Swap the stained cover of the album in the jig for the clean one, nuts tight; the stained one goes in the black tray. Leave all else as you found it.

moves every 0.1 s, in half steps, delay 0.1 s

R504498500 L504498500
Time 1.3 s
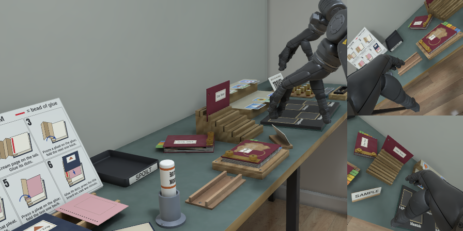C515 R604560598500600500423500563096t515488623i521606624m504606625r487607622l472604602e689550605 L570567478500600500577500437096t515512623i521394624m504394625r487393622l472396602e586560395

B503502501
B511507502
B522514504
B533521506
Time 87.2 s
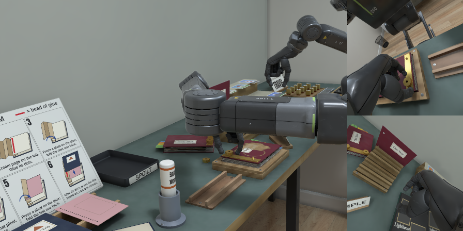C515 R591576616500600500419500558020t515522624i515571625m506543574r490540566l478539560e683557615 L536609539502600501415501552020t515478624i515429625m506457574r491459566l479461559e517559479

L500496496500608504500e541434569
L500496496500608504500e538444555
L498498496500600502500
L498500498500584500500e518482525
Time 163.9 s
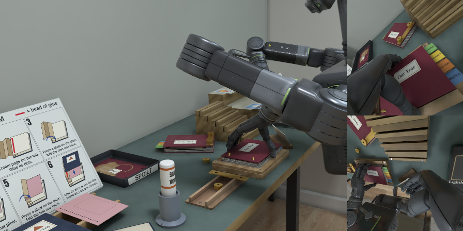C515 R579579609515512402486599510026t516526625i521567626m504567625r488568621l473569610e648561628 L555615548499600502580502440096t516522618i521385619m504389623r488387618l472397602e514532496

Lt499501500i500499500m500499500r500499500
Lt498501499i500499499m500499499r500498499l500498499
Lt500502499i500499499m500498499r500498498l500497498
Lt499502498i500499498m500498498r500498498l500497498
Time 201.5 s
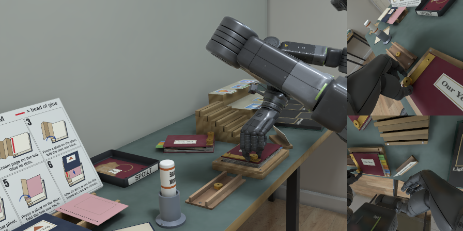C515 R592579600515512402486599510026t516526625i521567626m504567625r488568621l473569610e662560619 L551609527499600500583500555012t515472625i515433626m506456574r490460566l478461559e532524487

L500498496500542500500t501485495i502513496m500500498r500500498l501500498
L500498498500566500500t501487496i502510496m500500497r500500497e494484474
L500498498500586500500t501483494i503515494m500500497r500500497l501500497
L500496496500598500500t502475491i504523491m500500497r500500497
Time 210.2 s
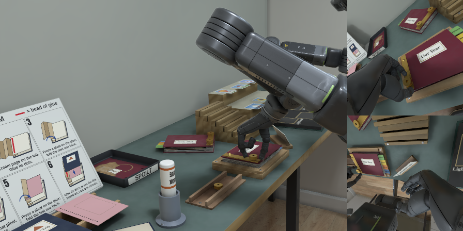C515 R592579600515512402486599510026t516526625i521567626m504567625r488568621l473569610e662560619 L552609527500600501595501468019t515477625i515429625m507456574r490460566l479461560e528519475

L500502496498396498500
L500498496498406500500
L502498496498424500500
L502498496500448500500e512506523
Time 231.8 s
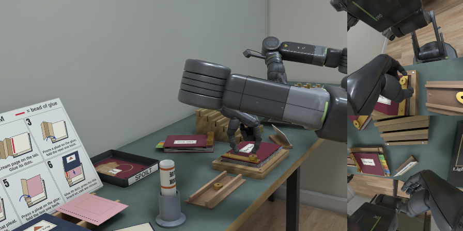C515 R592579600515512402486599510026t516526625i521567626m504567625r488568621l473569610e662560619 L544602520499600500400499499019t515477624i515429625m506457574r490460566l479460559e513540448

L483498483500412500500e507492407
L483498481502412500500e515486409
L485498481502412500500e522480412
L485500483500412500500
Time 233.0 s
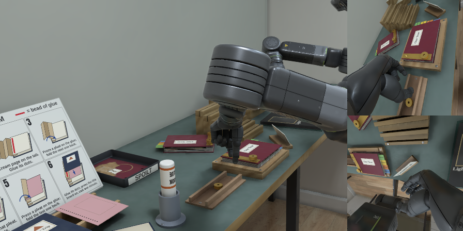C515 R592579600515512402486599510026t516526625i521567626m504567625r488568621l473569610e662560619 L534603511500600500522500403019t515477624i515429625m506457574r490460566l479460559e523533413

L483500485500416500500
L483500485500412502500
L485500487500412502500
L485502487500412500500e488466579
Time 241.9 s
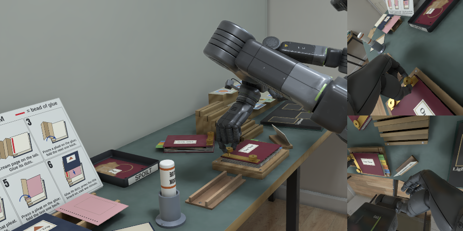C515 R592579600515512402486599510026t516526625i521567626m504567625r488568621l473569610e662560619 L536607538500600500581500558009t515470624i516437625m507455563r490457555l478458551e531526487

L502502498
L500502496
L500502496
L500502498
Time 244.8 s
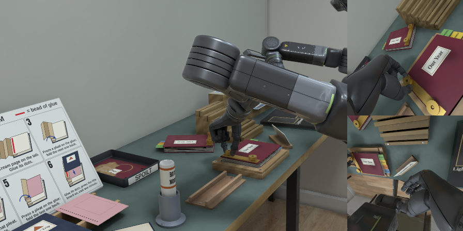C515 R592579600515512402486599510026t516526625i521567626m504567625r488568621l473569610e662560619 L535609539500600499537500407009t515469623i516436625m507455563r490457556l478458551e516530448

L500500498500566498500
L500498498500562500500
L500498498502560500500t503479493i503521493e487538485
L502498500502562500500t503478492i503521492e475580484
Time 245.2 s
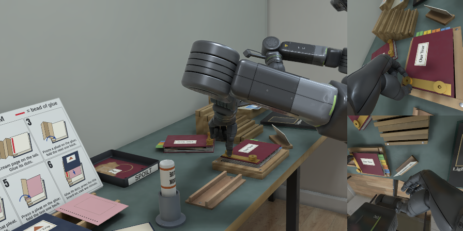C515 R592579600515512402486599510026t516526625i521567626m504567625r488568621l473569610e662560619 L535609539500600500490500400009t515469624i516437625m507455563r490457556l478458551e515534443

L502500498502564500500e473600490
L500500498500566500500t502479493i502520493e480596505
L500500498500578502500e486596527
L502500496500594502500
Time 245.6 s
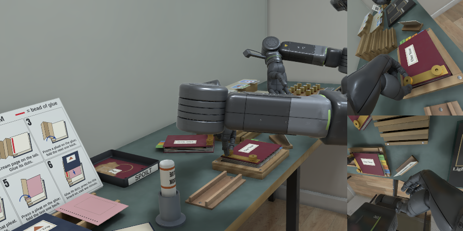C515 R592578600515512402486598510026t516526625i521567626m504567625r488568621l473569610e662560619 L535609539500600500442500418008t515469624i516437625m507455563r490457556l478458551e510555444

L502500496500602500500t502481494i502518494
L502500498500606500500t502484495i502516494
L502500498500606500500t502486496i502514495
L502500498500606502500t502487496i502513496e519494601
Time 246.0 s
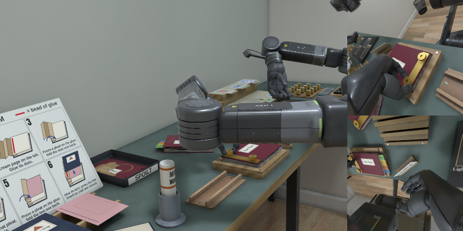C515 R592579600515512402486599510026t516526625i521567626m504567625r488568621l473569610e662560619 L535609539501600500402501481009t515469624i515436625m507455563r490457556l478458551e511563461

L502500498500608502500t501486496i502514496
L502500498500606502500t502482494i503517494e531486594
L502500498500606502500t502481494i503518494e534466586
L502498498500606504500e538442575
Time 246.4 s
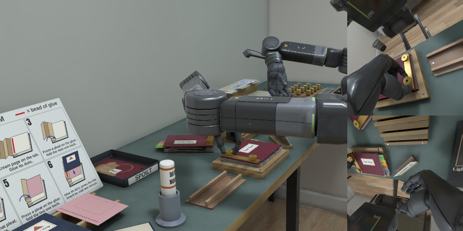C515 R592579600515512402486599510026t516526625i521567626m504567625r488568621l473569610e662560619 L536609539502600501418501557009t516470624i516437625m507455563r490457556l478458551e517559480

L502500496500606504500e539438563
L500500496500606504500e534456548
L500498496500596504500e527464534
L500500496500580502500e522462522
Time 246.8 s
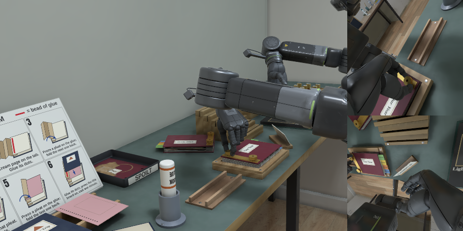C515 R592579600515512402486599510026t516526625i521567626m504567625r488568621l473569610e662560619 L536609539501600500480500598009t517470624i515437625m507455563r490457556l478458551e524548490

L498500496500558502500t499482494
L498498496500536502500
L500498498500518502500
L500500498
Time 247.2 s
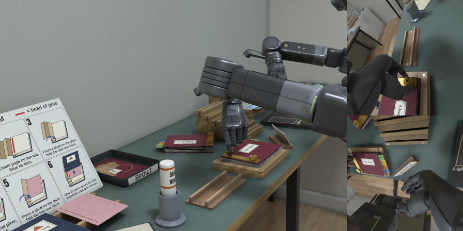C515 R592579600515512402486599510026t516526625i521567626m504567625r488568621l473569610e662560619 L536609539501600500511500599009t515469624i515437625m507455563r490457556l478458551e526545491

L500500498500502502500
hold
Lt501484495i503516495
L500500496500498500500t500492498i501508498
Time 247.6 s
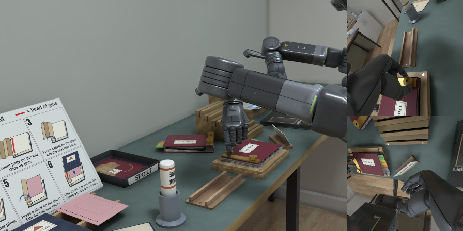C515 R592579600515512402486599510026t516526625i521567626m504567625r488568621l473569610e662560619 L536609539500600500512500599009t515469624i515437625m507455563r490457556l478458551e526545491

L500498496500496500500t500501500i499500500
L500500498500490500500i500499500
L500500498502484500500t500501500i500498500
L500498498502466500500t500502500i500498500e498504498
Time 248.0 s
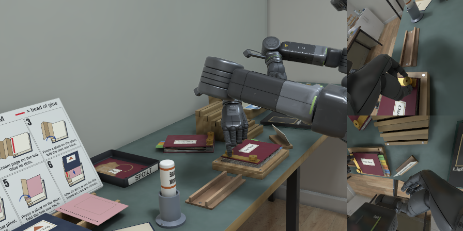C515 R592579600515512402486599510026t516526625i521567626m504567625r488568621l473569610e662560619 L536609539500600500505500600012t514471624i515434625m507455563r490457556l478458551e526545491

L500498498500444500500t500503500i500497500
L500498498500422500500t501505500i500496500m500501505r500501502l500500502e491510491
L500498496500406500500m500501506r500502506l500501504
L500498496500398500500i500498500m500500506r500501504e475512462
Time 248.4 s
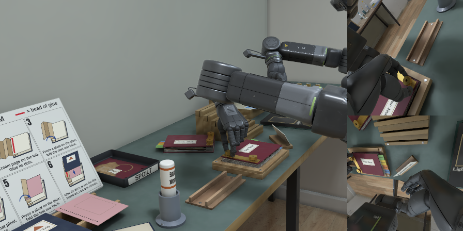C515 R592579600515512402486599510026t516526625i521567626m504567625r488568621l473569610e662560619 L536609539500600500452500588018t515476624i515430625m507456567r490458558l478459553e523547488

L500498496502396500500m500500502r500503504l501502505
L500498496502396500500m500500502r500502504e467504436
L500498496500394500500m500500502l500500502
L500498496500396500500r500500502l500500502e472492418
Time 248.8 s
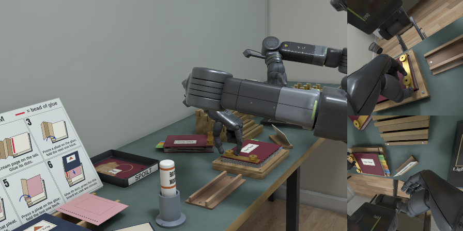C515 R592579600515512402486599510026t516526625i521567626m504567625r488568621l473569610e662560619 L535609539499600499404500527019t515477624i515429625m507456570r490461564l479460558e516548474

L502498498502396500500m500500502r500500502e478484413
L502496498502396500500
L502496496502394500500m500500502r500499501e494466414
L500498496502396500500
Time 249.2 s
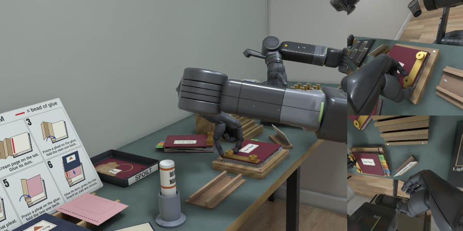C515 R592579600515512402486599510026t516526625i521567626m504567625r488568621l473569610e662560619 L536609539500600499413500451019t515477624i515429625m507456573r490460566l478460559e513543455

L500498498502396502500e518430441
L502498498502402502500m499501501
L504498500502408500500e557374514
L504500498502420500500
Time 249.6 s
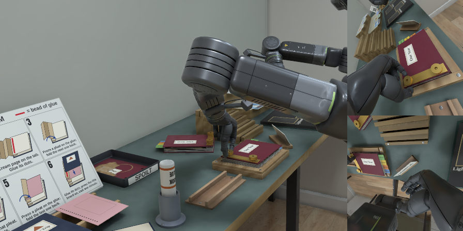C515 R592579600515512402486599510026t516526625i521567626m504567625r488568621l473569610e662560619 L536610539500600500469500405019t515477624i515429625m506457574r490460566l478460559e520523449

L500494498500442500500e572398551
L500494498500464500500e536458523
L500500496500476500500e513488511
L498500496500476500500e509490507
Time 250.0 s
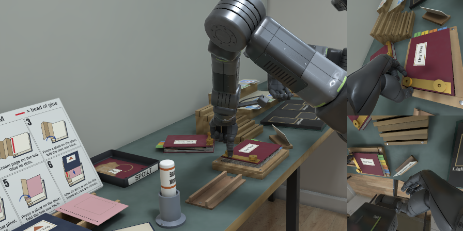C515 R592579600515512402486599510026t516526625i521567626m504567625r488568621l473569610e662560619 L536609538500600499500499400019t515477624i515429625m506457574r490460566l478460559e530509456

L500498498500476500500
L504498500502476500500
L502498500502476500500e470532480
L498496498500476500500
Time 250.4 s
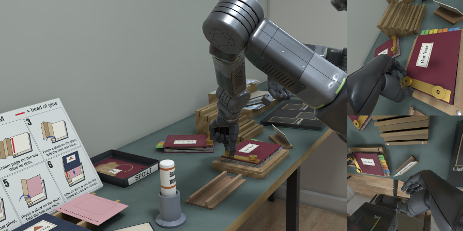C515 R592579600515512402486599510026t516526625i521567626m504567625r488568621l473569610e662560619 L536609539500600500518500402019t515477624i515429625m506457574r490460566l478460559e527512454

L500498496500464500500
L502500498500438500500
L500498500500414500500e491522541
L500496500500402500500
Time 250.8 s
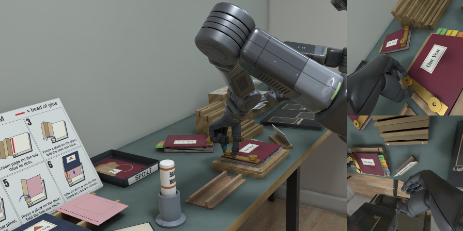C515 R592579600515512402486599510026t516526625i521567626m504567625r488568621l473569610e662560619 L535609539500600500558500418019t515477624i515429625m506457574r490460566l478460559e524517457

L502498498500396500500
L502498498500394502500
L500500498500394502500e502544582
L500500496500394500500e481580568
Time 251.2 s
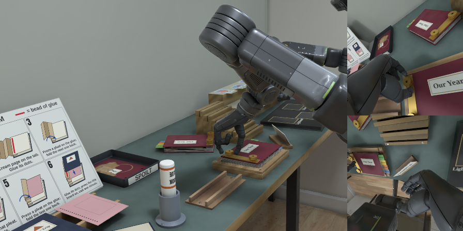C515 R592579600515512402486598510026t516526625i521567626m504567625r488568621l473569610e662560619 L536609539499600501598501483019t515477624i515429625m506457574r490460566l478460559e527521475

L500502494498396498500
L502500496498412498500
L504498498500432500500e519508541
L502498496500454500500
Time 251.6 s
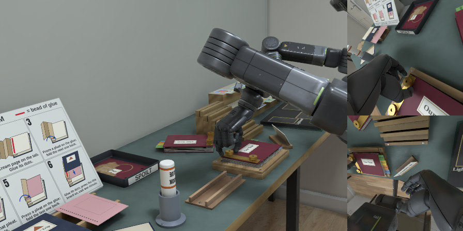C515 R592579600515512402486599510026t516526625i521567626m504567625r488568621l473569610e662560619 L536609539500600500588500547019t515477624i515429625m506457574r490460566l478460559e528529486

L500498496500474500500t500498500i500503500
L500500496t500496500i500505500
L500498498500502500500
L502498498500512500500t500497500i500505500
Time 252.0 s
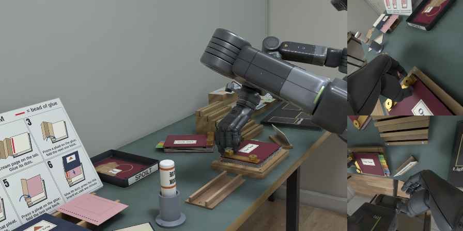C515 R592579600515512402486599510026t516526625i521567626m504567625r488568621l473569610e662560619 L536609539500600500583500556013t515474624i516433625m506457574r490460566l478460559e529530487

L502498498500524500500t500497500
L500498496500546500500t500497500e495488480
L500498496500568500500t500501500
L500498496500588500500t501485496i502517494m500500499r500500499l500500499e480482445
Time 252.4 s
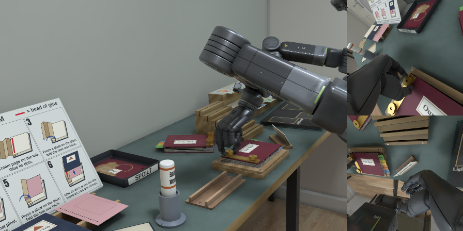C515 R592579600515512402486599510026t516526625i521567626m504567625r488568621l473569610e662560619 L536609538500600500596500527011t516472624i516435626m506457574r490460566l478460559e527528482

L498498498502600500500t502472489i505529487m501500497r500500497l500500497
L500496498502602500500t503469488i506530486l501500497e470496418
L500496498500604500500t503471488i506528487m500500497r500500497
L500496498500606500500t502472489i505527488m500500497r500500497l501499498e471512402
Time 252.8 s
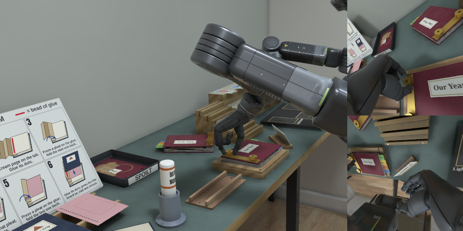C515 R592579600515512402486599510026t516526625i521567626m504567625r488568621l473569610e662560619 L535609539500600500588500452008t516470624i515438625m507457571r490460563l479460556e521527465

L500496498500602500500t502475491i505525490m500500497l500500498
L500496498502594500500t501478492i504522491m500500497r500500497l500500498e484516419
L500498498502588498500t501481494i503519493m500500497l500500498e498498442
L500498498500576498500t501484495i503516494m500500497r500499497l500499498
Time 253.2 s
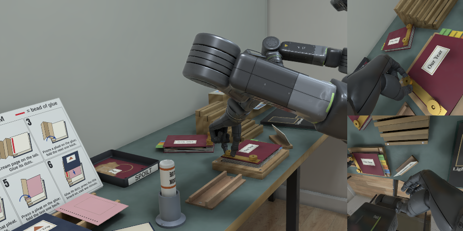C515 R592579600515512402486599510026t516526625i521567626m504567625r488568621l473569610e662560619 L536609538500600499534500406008t516470624i515438625m507457567r491460559l479460554e517528448

L500498498500564500500t500486496i502514496m500500497l500499498
L498496498502558500500t500488496i502513496e493518482
L498496500502554500500t500487496i502514496m500499498r499499499l500499499e478554480
L498496500502558500500t500488497i502513496l500499499e470588480
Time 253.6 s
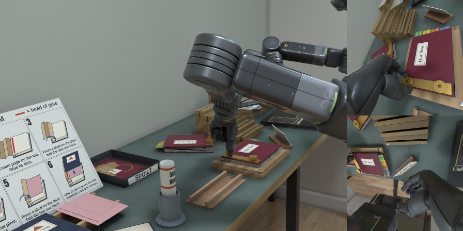C515 R592579600515512402486599510026t516526625i521567626m504567625r488568621l473569610e662560619 L536609539500600500490500401009t516471624i515437625m507456564r490459557l478459552e516533444

L500498498500564500500t501486496i503515495m500499499r499499499e471602490
L500498498500568500500t501487496i503514495r500499499e476606504
L502498498500580500500e484602527
L500498496500596500500t501486496r500499499
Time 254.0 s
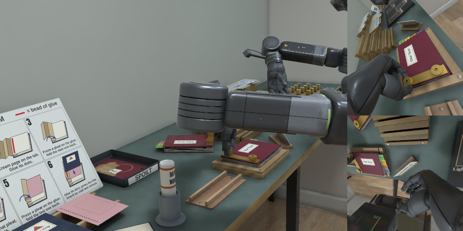C515 R592579600515512402486599510026t516526625i521567626m504567625r488568621l473569610e662561619 L535609539500600499442500419009t516471624i516437625m507455563r490458556l478458551e510555444

L502496498500604500500t501483495i502517494
L502498498500606500500t502480493i503522492r500499500
L502496498502606500500t502479493e513512597
L502496498500606500500t502480493e521494599
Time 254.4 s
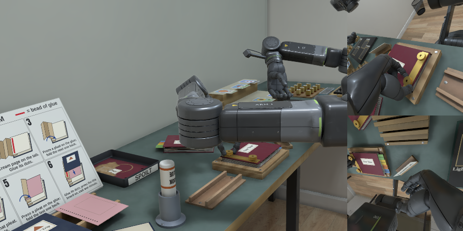C515 R592579600515512402486599510026t516526625i521567626m504567625r488568621l473569610e662560619 L536609539501600500401501484009t515470624i518438625m507455563r490457556l478458551e512562462

L502498496500606502500t502481494i501519493e527486596
L502496496500606502500t502483495i500517494
L500496496500606502500t502485496i501515495e534470582
L500498498500604502500t501491498i501509498m500499499r500500499e535448572
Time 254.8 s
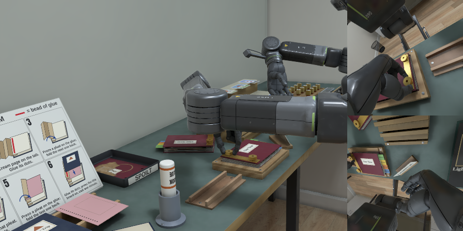C515 R592579600515512402486599510026t516526625i521567626m504567625r488568621l473569610e662560619 L536609539501600500419501559009t516471624i515438625m507455563r490457556l478458551e518558481

L500496498500604504500t500492498e539436561
L500496496500606502500t500493498i501508498e533452546
L500498496500596500500t499494499i501507498m500500501
L500498496500578500500t499496499i501506498m500501502r500500501e515478519
